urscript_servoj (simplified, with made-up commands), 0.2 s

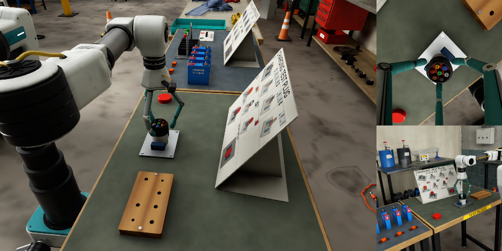R joints 100 32 -91 123 95 -89 -101, 476 -21 74, 0 0 -100, -98 -22 0, 65, tips 0 -39 199, 33 19 199, -34 19 199. Torso joints 309. Base. Camera 626 -654 545, -7 80 -59, 100 9 0
servoj([1.7393, 0.5502, -1.5922, 2.1484, 1.6582, -1.5543, -1.7654])
rq_move(161)
set_thumb([0.000, -0.039, 0.199])
set_index([0.033, 0.019, 0.199])
set_middle([-0.034, 0.019, 0.199])
set_torso([0.309])
set_base([0.000, 0.000, 0.0000])

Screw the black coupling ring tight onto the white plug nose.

servoj([1.7237, 0.5519, -1.5792, 2.1544, 1.6468, -1.5632, -2.4229])
rq_move(160)
set_thumb([0.000, -0.038, 0.199])
set_index([0.034, 0.020, 0.199])
set_torso([0.310])
